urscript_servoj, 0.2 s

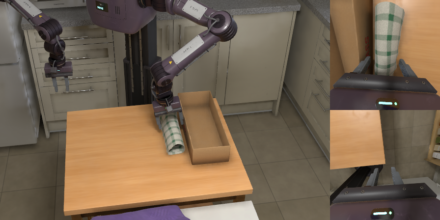R joints 95 34 -115 118 -68 -7 -44, 370 -113 152, 0 0 -100, 58 -81 0, 36. L joints 79 77 -123 120 -62 -25 -14, 257 359 57, -10 14 -98, 57 -80 -17, 83. Torso joints 869. Base. Camera 1571 1046 1265, -70 -38 -61, -48 88 0
servoj([1.6567, 0.5899, -2.0079, 2.0568, -1.1882, -0.1206, -0.7662]) # right
rq_move(172) # right
servoj([1.3765, 1.3460, -2.1386, 2.0919, -1.0847, -0.4372, -0.2526]) # left
rq_move(62) # left
set_torso([0.869])
set_base([0.000, 0.000, 0.0000])

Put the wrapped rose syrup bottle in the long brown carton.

servoj([1.3302, 1.3039, -2.1503, 2.0427, -1.0211, -0.4464, -0.2688]) # left
